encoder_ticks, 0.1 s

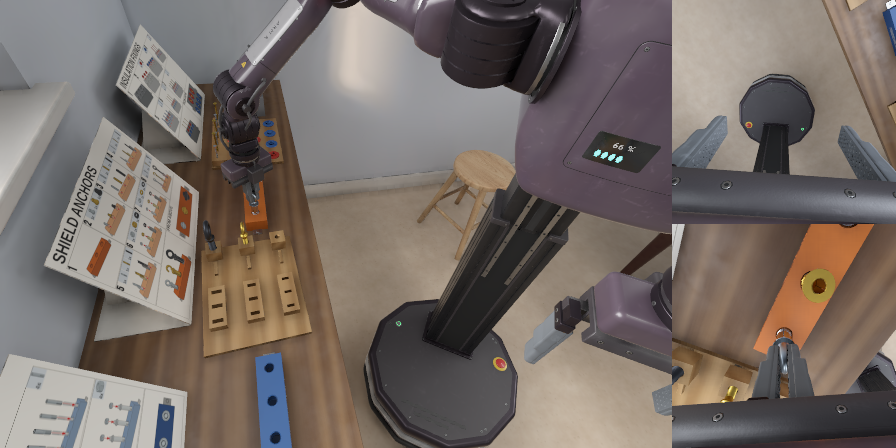R joints 80 122 -127 86 -44 8 -10, 61 -650 94, 0 0 -100, -91 40 0, 7. L joints 153 -1 -131 115 -27 43 -153, 375 -18 385, 0 0 -100, 0 -100 0, 110. Torso joints 822. Base. Camera 593 -226 730, -63 -22 -75, -39 92 5
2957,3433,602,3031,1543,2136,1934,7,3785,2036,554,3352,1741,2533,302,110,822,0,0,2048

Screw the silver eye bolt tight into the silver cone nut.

3053,3461,582,3011,1480,2096,2225,0,3784,2034,555,3350,1741,2533,303,110,822,0,0,2048
